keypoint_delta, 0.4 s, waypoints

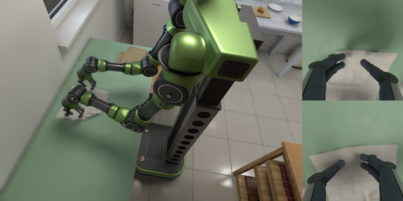R -345 1000 794, 2 100 0, 98 -2 -18, 36, tips 0 -27 145, 12 26 147, -12 26 147. L -378 1000 569, 1 100 0, -99 1 10, 36, tips 0 28 145, 12 -26 147, -12 -26 146. Base. Camera 1190, 8 82 57, 100 -9 0

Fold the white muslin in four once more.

R513503499497501499506500498t500501500i500500499m500500500 L512504498498500502507499500t500500500i500500500m500500500 B500500500
